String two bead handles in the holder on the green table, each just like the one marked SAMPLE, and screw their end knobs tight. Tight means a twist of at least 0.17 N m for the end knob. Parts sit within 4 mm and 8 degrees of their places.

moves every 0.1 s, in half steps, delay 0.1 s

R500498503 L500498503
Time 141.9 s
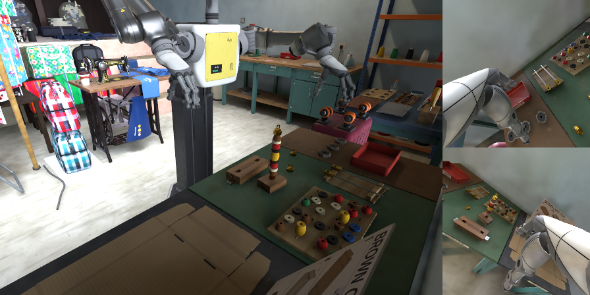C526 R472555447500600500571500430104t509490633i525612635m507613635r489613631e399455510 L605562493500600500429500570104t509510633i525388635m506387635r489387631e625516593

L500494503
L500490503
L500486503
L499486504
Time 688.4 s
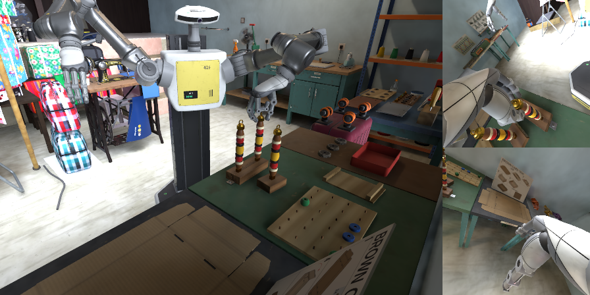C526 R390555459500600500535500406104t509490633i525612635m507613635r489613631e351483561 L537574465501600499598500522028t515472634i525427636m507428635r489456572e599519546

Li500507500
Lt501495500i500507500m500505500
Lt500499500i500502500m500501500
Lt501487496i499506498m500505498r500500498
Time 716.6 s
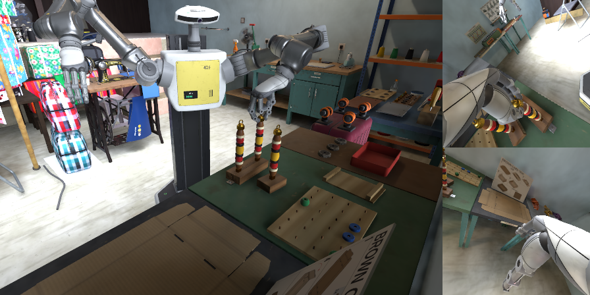C526 R390555459500600500535500406104t509490633i525612635m507613635r489613631e351483561 L536574465500600500592500539016t516466633i526434635m507433635r489456569e600516549

Lt501481493i498511496r500500497
Lt501480493r500500497
Lt501480493r500499497
Lt501480493r500499497
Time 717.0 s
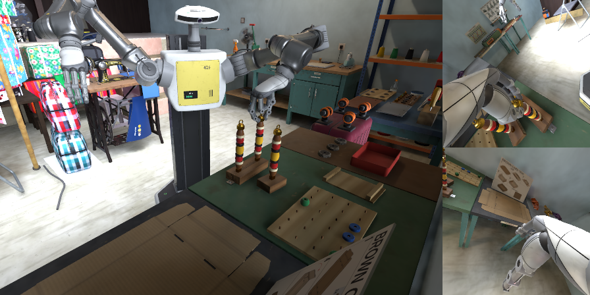C526 R390555459500600500535500406104t509490633i525612635m507613635r489613631e351483561 L536574465500600500592500539016t516466634i525435635m506433635r489456565e600516550

Lt501480493i498509497r500499497
Lt501480493r500499497
Lt501480493
Lt501480493r500499498
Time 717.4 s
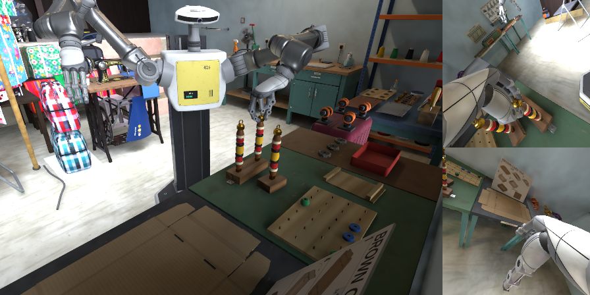C526 R390555459500600500535500406104t509490633i525612635m507613635r489613631e351483561 L536574465500600500592500539016t516466634i525435635m506433635r489455561e600516550

L501498503498506499500t501480493r500499499
L501498503498520499500t500480493
L501498503498532499500t500480493
L501498503500538500500t500478492i499511496m500511495
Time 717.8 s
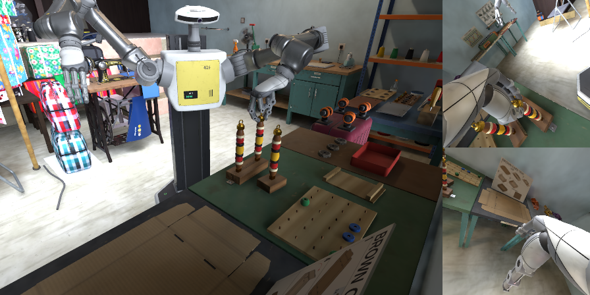C526 R390555459500600500535500406104t509490633i525612635m507613635r489613631e351483561 L537574465500600500594500534016t516466634i525435635m506433635r489454560e600517549

L501498503500540500500t500478492
L501498503500542500500t501476491i498513495m500512494e482522464
L501498503500534500500t501473490i497514495m500513494
Lt501472489i497516494m500514494
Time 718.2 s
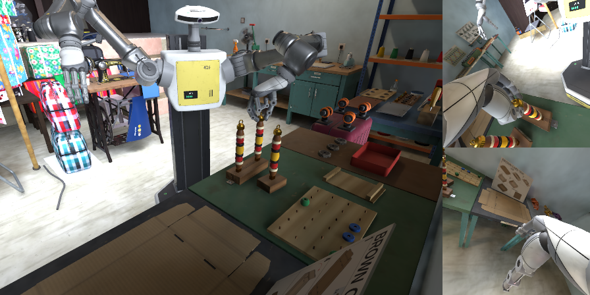C526 R390555459500600500535500406104t509490633i525612635m507613635r489613631e351483561 L537574465500600499600500503015t516465633i526434635m506434634r489454560e598522543

Lt501472489m500513494
Lt501471488
Lt501471488
L501498503500508500500t501471489
L501498503500522500500t501472489
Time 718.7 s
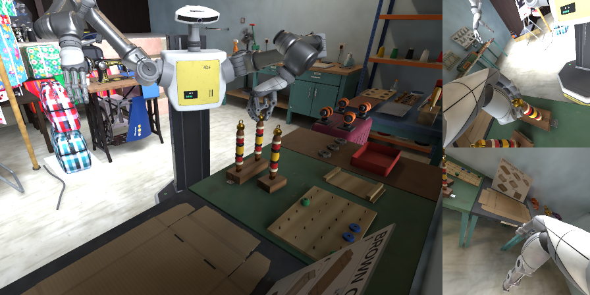C526 R390555459500600500535500406104t509490633i525612635m507613635r489613631e351483561 L537574465500600499600500499015t516465633i526434635m506435634r489454560e597523541

L501498503500528500500t501472488
L501498503500528500500t500472488e479506474
L501498503500522500500t500472489m500511495
Lt500472489
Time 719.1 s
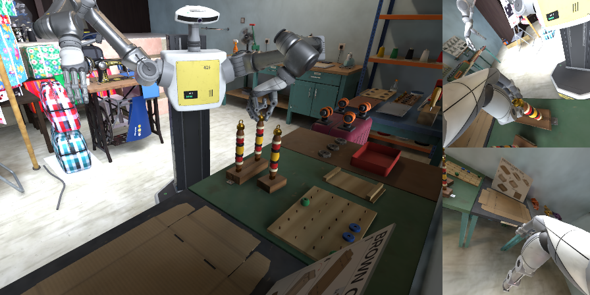C526 R390555459500600500535500406104t509490633i525612635m507613635r489613631e351483561 L537574465499600499598500483014t516465633i526434635m506436634r489454560e594525537

Lt500472489
Lt500472489
Lt500472489
Lt499485495i498509497m501506497
Lt500499500i500501500m500501500
Lt500501500i500499500m500499500
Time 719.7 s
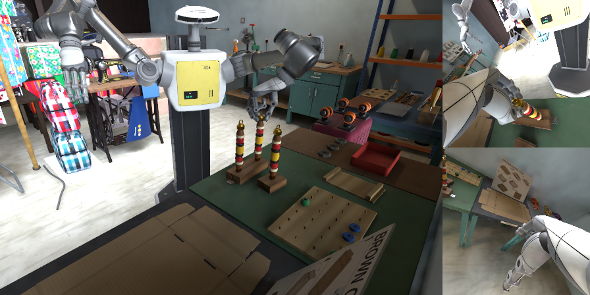C526 R390555459500600500535500406104t509490633i525612635m507613635r489613631e351483561 L537574465500600499598500478015t516465633i526433636m505436634r489454560e593525536

hold
Lt500500499i500499500m500498500
hold
Lt499504500i500495500m500495500
Lt499506500i499494499m500493500r500502505
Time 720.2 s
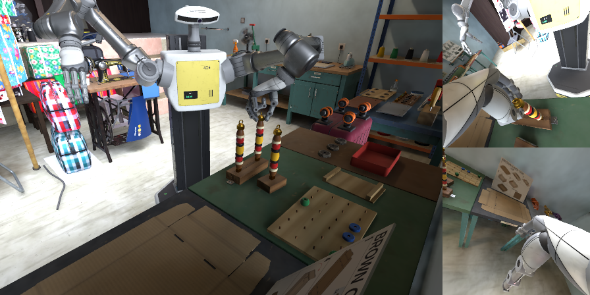C526 R390555459500600500535500406104t509490633i525612635m507613635r489613631e351483561 L537574465500600499598500478019t516468633i527431636m505433634r489454560e593525536

Lt499505501m501494501r500503507
Lt500502501i499498500r500503507
Lr500501506
Li500501500r500500504
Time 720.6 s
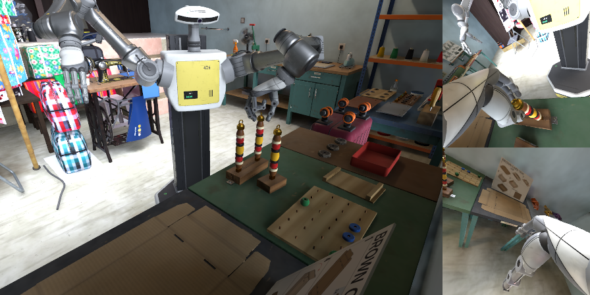C526 R390555459500600500535500406104t509490633i525612635m507613635r489613631e351483561 L537574465500600499598500478031t515473634i526425635m506427635r489457566e593525536

Li500501500r500500503
hold
hold
L501498503500488500500t500499500i500501500m501501500r500500501
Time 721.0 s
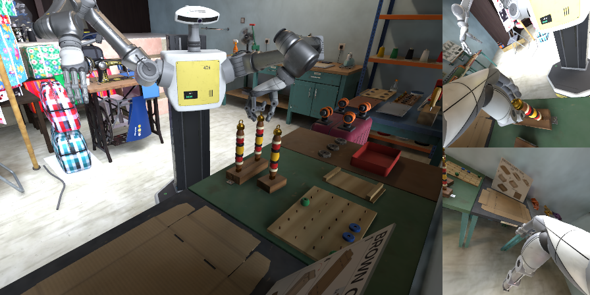C526 R390555459500600500535500406104t509490633i525612635m507613635r489613631e351483561 L537574465500600499598500478030t515473634i526426635m506426635r489457571e593525536

L501498503500472500500
L501498503500442500500i500501500
L500500504500418500500e535460561
L499498506500404500500
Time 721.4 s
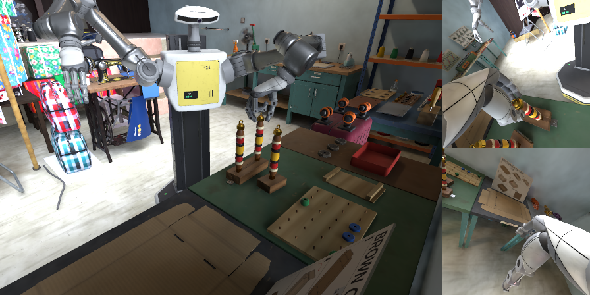C526 R390555459500600500535500406104t509490633i525612635m507613635r489613631e351483561 L537574465500600500600500499028t515472634i526427635m507427635r489457571e596523540

L497496505497406501500
L498498504496438503500
L498498504
hold
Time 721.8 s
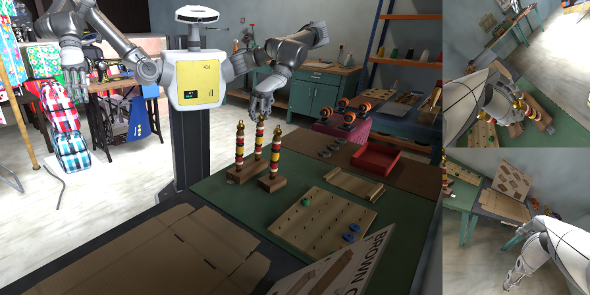C526 R389555459500600500535500406104t509490633i525612635m507613635r489613631e351483561 L536574465500600500583500556028t515472634i526427635m507427635r489457571e600513552

hold
L501498503500500500500
hold
L501498503
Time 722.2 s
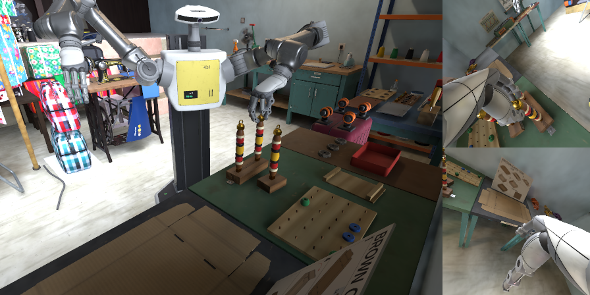C526 R390555459500600500535500406104t509490633i525612635m507613635r489613631e351483561 L536574465500600500583500556028t515472634i526427635m507427635r489457571e601512553

hold
L503498504
L503498504
hold
hold
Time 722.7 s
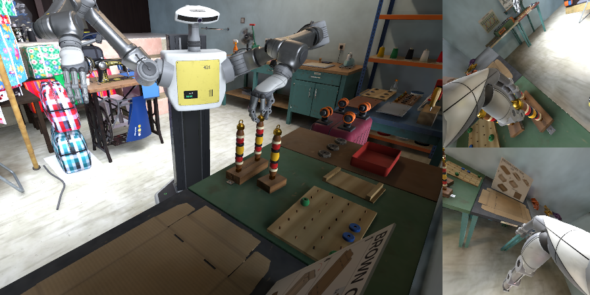C526 R390555459500600500535500406104t509490633i525612635m507613635r489613631e351483561 L536574465500600500583500556028t515472634i526427635m507427635r489457571e601512553

Lt501496500i500504500m500504500
Lt501495500i500505500m500505500
Lt501495500i500505500m500505500
Lt501495500i500505500m500505500
Lt500500499i500505500m500501500
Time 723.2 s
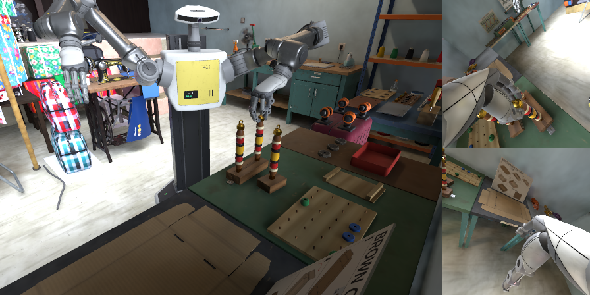C526 R390555459500600500535500406104t509490633i525612635m507613635r489613631e351483561 L536574465500600500583500556020t515468635i526432636m507431636r489457571e601512553

Lt500498500i500501500m500502500
Lt501486496i499505498m499507497r500499498
Lt503474492i498510496m499512495r500500497
Lt503475491
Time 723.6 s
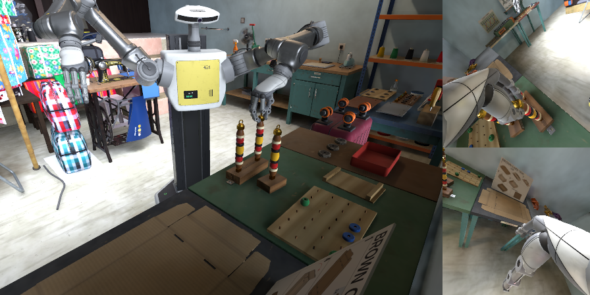C526 R390555459500600500535500406104t509490633i525612635m507613635r489613631e351483561 L536574465500600500583500556018t516468635i526434636m507432636r489457571e601512553

Lt502476492i498511496m499512495r500500497
Lt502477492r500500497
Lt502478492i498512496r500500497
Lt502477492r500499497
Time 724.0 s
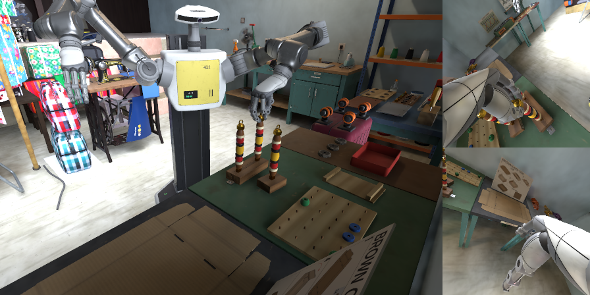C526 R390555459500600500535500406104t509490633i525612635m507613635r489613631e351483561 L536574465500600500583500556016t516465634i526434635m506433636r489457568e601512553

Lt502477492i498511496r500499497
Lt502477492r500499497
Lt502477492r500499497
Lt502477492
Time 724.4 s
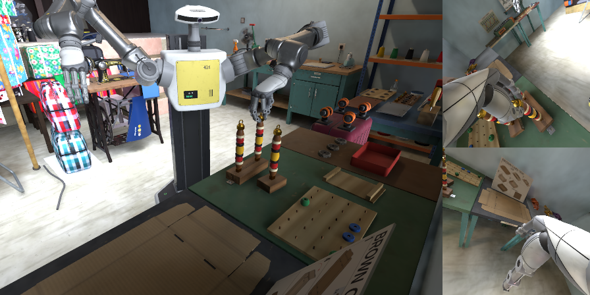C526 R390555459500600500535500406104t509490633i525612635m507613635r489613631e351483561 L536574465500600500583500556015t516465634i526434635m506433636r489456563e601512553

Lt501477492r500499498
Lt501477492r500499499
L501498503500508500500t501477492
L501498503500520500500t501477492r500499499e494510484
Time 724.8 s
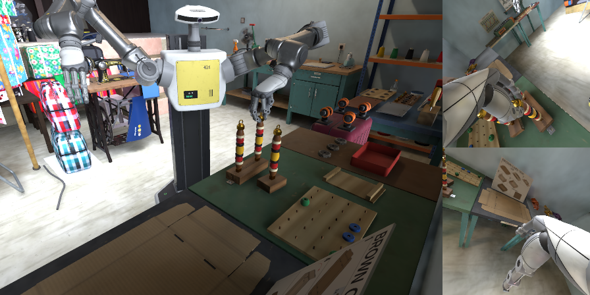C526 R390555459500600500535500406104t509490633i525612635m507613635r489613631e351483561 L536574465500600500583500556015t516465634i526434635m506433636r489454561e601512553

L501498503500532500500t501477492
L501498503500538500500t501477492
L501498503500540500500t501477492
L501498503500542500500t501474491i498513496m501513494
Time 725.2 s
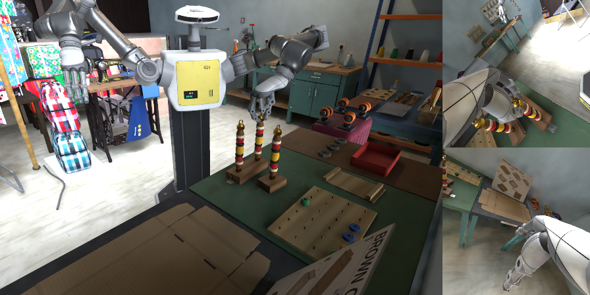C526 R390555459500600500535500406104t509490633i525612635m507613635r489613631e351483561 L537574465500600500592500539015t516465634i526434635m506433636r489453560e600516550

L501498503500532500500t501472489i498514495m501515493
L499498502500518500500t502469487i497515495m500517492
Lt502469487
L501498503t502469487
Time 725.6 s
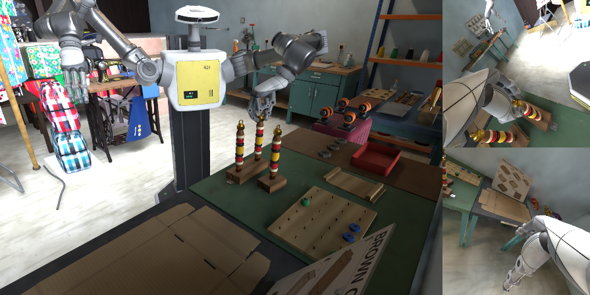C526 R390555459500600500535500406104t509490633i525612635m507613635r489613631e351483561 L536574465500600499598500518014t516465634i526436635m506433636r489453560e599520545

Lt501469487
L501498503501508498500t501470487
L501498503500520500500t501470487e487506481
L502498501500528500500t501470487
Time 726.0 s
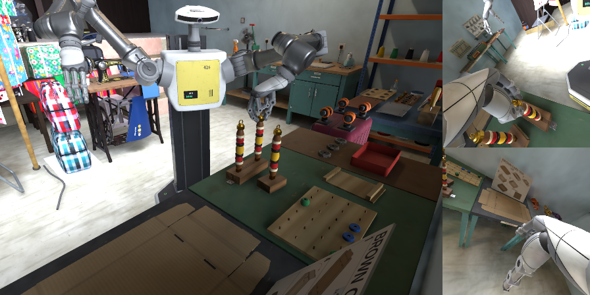C526 R390555459500600500535500406104t509490633i525612635m507613635r489613631e351483561 L536574465500600500599500516014t516464634i525435635m505433636r489453560e599521545

L502498501500528500500t501470487i498515494
L501498503500522500500t500471488i498512495m501519491
L501498503t500471487
Lt500471488i498510496m500521490
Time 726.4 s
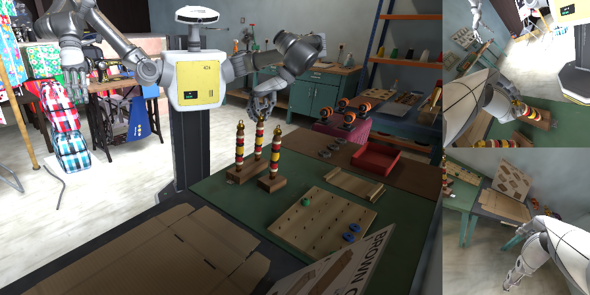C526 R390555459500600500535500406104t509490633i525612635m507613635r489613631e351483561 L537574465500600500600500498010t516462633i524442633m507431636r489453560e596523541

Lt502478490i499506498m498515493
Lt501482492i499510497m498511495
L507496499t501483492i498511496
L506488501t501483491i498512495m499511495
